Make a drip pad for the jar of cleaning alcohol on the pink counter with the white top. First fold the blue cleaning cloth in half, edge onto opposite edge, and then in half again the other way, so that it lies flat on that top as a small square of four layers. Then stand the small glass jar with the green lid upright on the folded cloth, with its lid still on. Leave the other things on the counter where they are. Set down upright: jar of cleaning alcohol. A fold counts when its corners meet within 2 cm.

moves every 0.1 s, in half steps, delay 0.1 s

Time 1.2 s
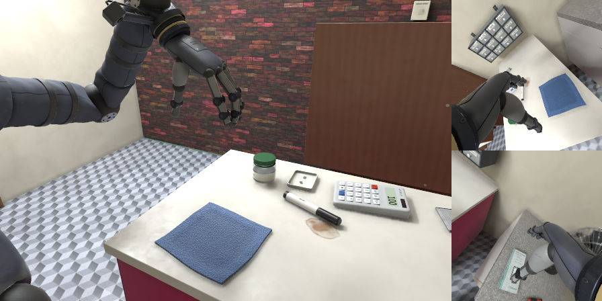C524 R482533263500600500586500450096t515488623i521606624m504606625r487607622l472604602e405500217 L489541381500600500414500550096t515512623i521394624m504394625r487393622l472396602e423547430

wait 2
Li501500500r500511501l500502501
Li502500500m501500500r500542494l502524507
Li502500500m502500500r502563467l506554496
Lr503551448l507561468
Ll504538454
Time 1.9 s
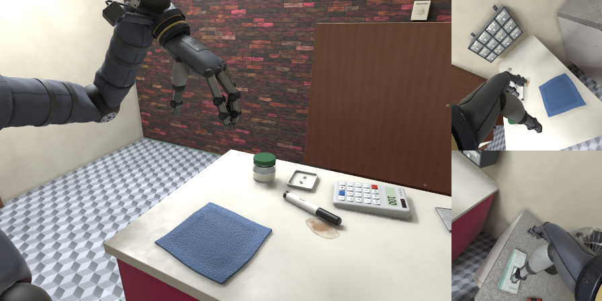C524 R482533263500600500586500450096t515488623i521606624m504606625r487607622l472604602e405500217 L489541381500600500414500550096t515512623i523395624m505394625r488437614l474423609e423547430

Ll502511463
Ll500500484
Lt500499500i501502501m500501500r500500495l501500494
L505508498500490500500t500491501i501512501m500509500
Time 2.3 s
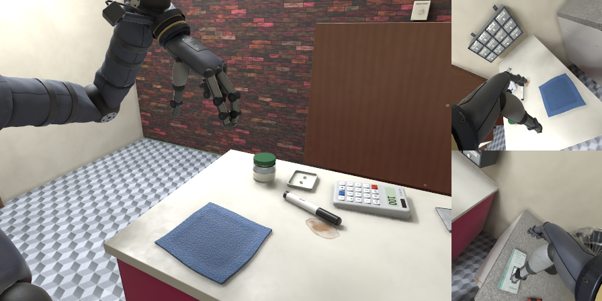C524 R482533263500600500586500450096t515488623i521606624m504606625r487607622l472604602e405500217 L489541381500600500414500550096t515512623i523394624m506394625r490460571l479461562e423547430

L513520495500474500500t500489501i500514501m500512500
L516530494499464502500t500485501i500512500m500512500
L519532493499462502500t500488500i500510499m500512500
L519530493499462502500t500487500i500511500m500512500
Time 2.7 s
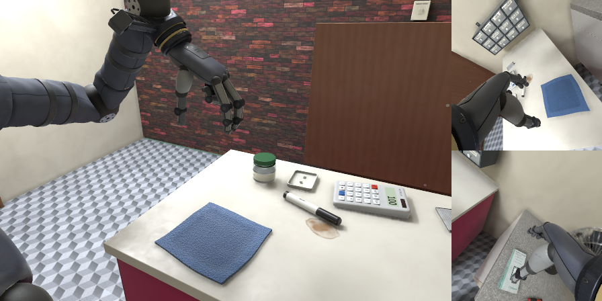C524 R482533263500600500586500450096t515488623i521606624m504606625r487607622l472604602e405500217 L491545381499600500407499536079t515501624i524409626m506405625r490460567l479461559e423547430

L519530493500462500500t500486500i500512500m500512500
L519530493500464500500t500487500i500513500m500512500
L519530493500464500500t500490500i500505500m500511500
L520530494501462503500t500498500i500505500m500505500
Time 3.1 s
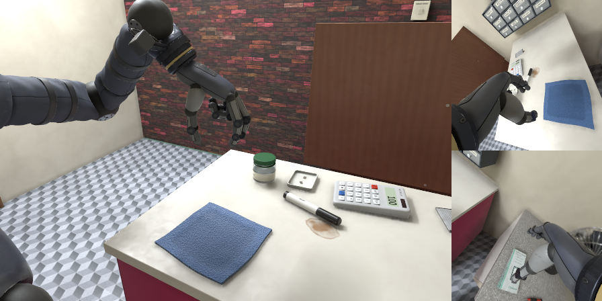C524 R482533263500600500586500450096t515488623i521606624m504606625r487607622l472604602e405500217 L495552379498600499400499508048t515484624i524423625m506420625r490460567l479461559e423546430

L520532494501462503500t500498500m501504500
L519532493500462500500t500498500
L516532494500462500500t501489498i499506499m500506498r500500498l500499498
L513532495499462502500t500497500i500502500m500502500r500500499l500499500
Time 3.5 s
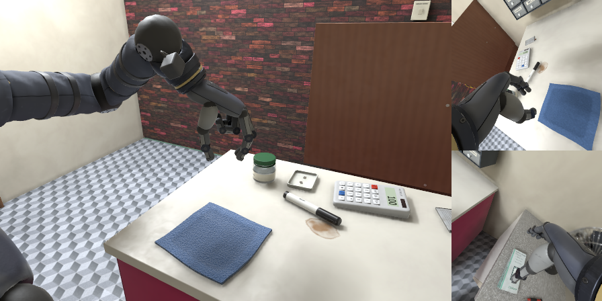C524 R482533263500600500586500450096t515488623i521606624m504606625r487607622l472604602e405500217 L500559378498600499402497479038t515480624i524428625m507427625r490460567l479461559e427540430

L513532495499462502500t500501500i500499500m500499500l500500501
L513532495499462502500
L511534496500462500500
L507534499500462500500
